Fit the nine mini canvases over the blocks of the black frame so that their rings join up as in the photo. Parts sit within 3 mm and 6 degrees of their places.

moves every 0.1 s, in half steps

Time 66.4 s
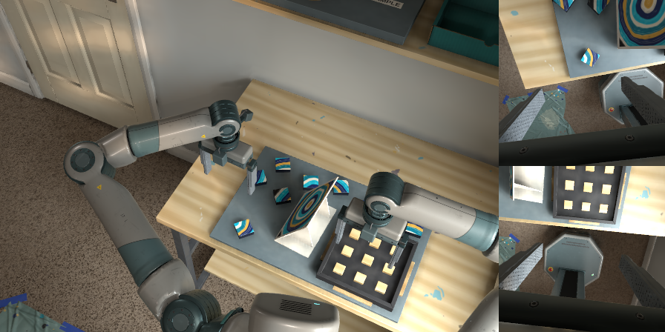C554 R564811407500600500586500450128e639759370 L480821467500600500587500450128e400767443

R501498496 L502498498
B500503500
B502510501
B503519501
B505529502
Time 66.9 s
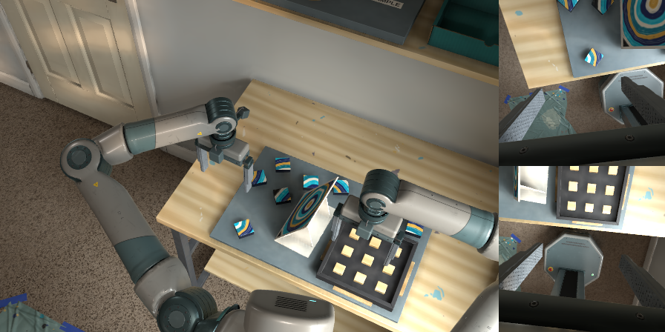C554 R561810410500600500587500450128e636759373 L476821470500600500587500450128e397767445

R493500504 B506539503
B508547503
L494500499 B509553503
B509558504
B509562505
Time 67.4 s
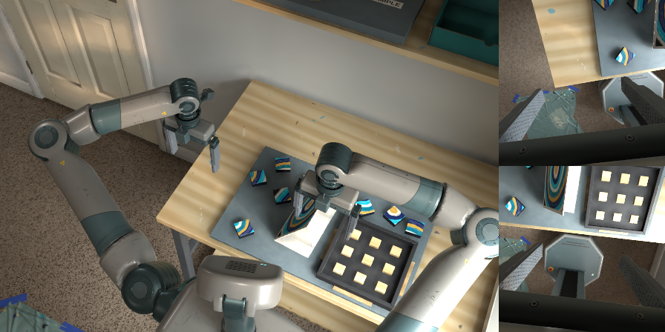C554 R537811429500600500587500451128e615759391 L452821488500600500587500451128e375767460

B510565504
B511566504
B510565505
B510563505
L503496495 B510559504
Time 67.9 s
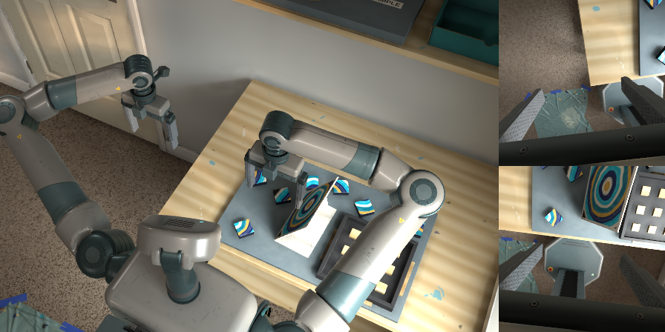C554 R508811451500600500588500453128e586759414 L422821509500600500588500453128e345767480

B509554503
B507547503
B506540503
B505532503
B504522502
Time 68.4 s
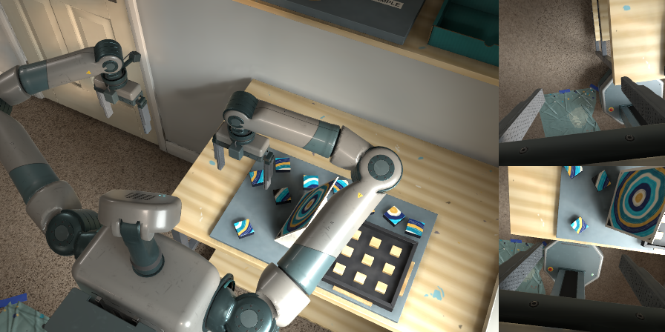C554 R490811465500600500589500453128e567759430 L403821521500600500589500454128e325767493

B502512501
hold
hold
hold
hold
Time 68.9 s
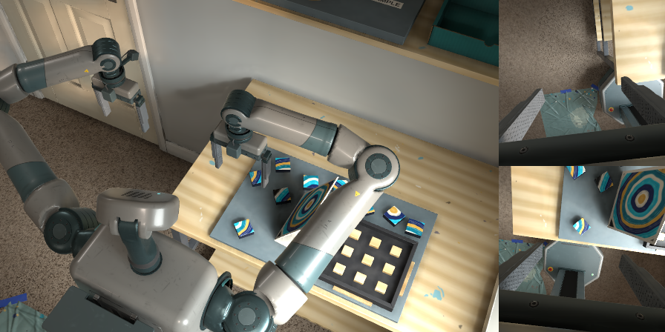C554 R489811466500600500589500454128e564759432 L402820522500600500589500454128e322767495

hold
hold
hold
hold
E499500
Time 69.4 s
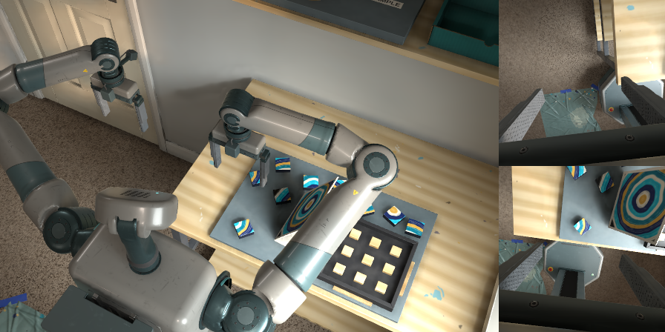C554 R488811466500600500589500454128e564759433 L401821523500600500589500454128e322767495

E484500
E455500
E421500
E392500
E378500
